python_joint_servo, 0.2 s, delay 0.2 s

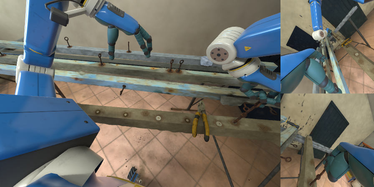R joints 135 39 -125 103 -65 107 -17, 488 -189 1239, 4 -34 -94, -17 -93 33, 0, tips 21 44 80, 16 53 126, 6 44 74. L joints 45 74 12 127 108 -95 0, 399 226 1342, 20 1 -98, -50 86 -9, 96, tips 15 13 123, 21 -106 124, 4 -107 125. Torso joints 717. Camera 123 38 1508, 61 33 -72, 48 -88 0
right.servo_j([2.348, 0.675, -2.178, 1.802, -1.140, 1.864, -0.303])
right.gripper.move(0.000)
right.move_thumb(0.021, 0.044, 0.080)
right.move_index(0.016, 0.053, 0.126)
right.move_middle(0.006, 0.044, 0.074)
left.servo_j([0.781, 1.285, 0.202, 2.214, 1.885, -1.661, 0.007])
left.gripper.move(0.096)
left.move_thumb(0.015, 0.013, 0.123)
left.move_index(0.021, -0.106, 0.124)
left.move_middle(0.004, -0.107, 0.125)
torso.move(0.717)

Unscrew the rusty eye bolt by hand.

right.servo_j([2.393, 0.661, -2.163, 1.874, -1.077, 1.851, -0.239])
right.move_index(0.016, 0.054, 0.126)
right.move_middle(0.006, 0.043, 0.074)
left.servo_j([0.781, 1.288, 0.212, 2.223, 1.893, -1.663, 0.016])
left.move_thumb(0.015, 0.012, 0.122)
left.move_index(0.021, -0.105, 0.124)
